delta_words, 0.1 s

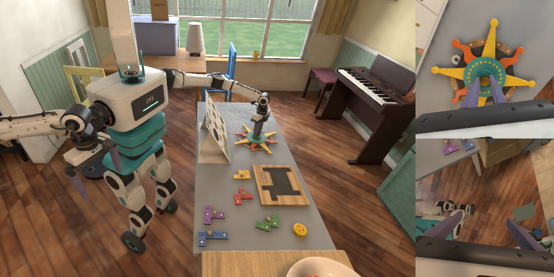R -340 597 497, 0 100 0, -49 0 -87, 128. L 354 870 1152, 0 100 0, 75 -1 66, 27. Base. Camera 917, 2 62 78, 100 -3 0

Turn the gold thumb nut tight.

R right 0 L cw 2 close 27 B500500500
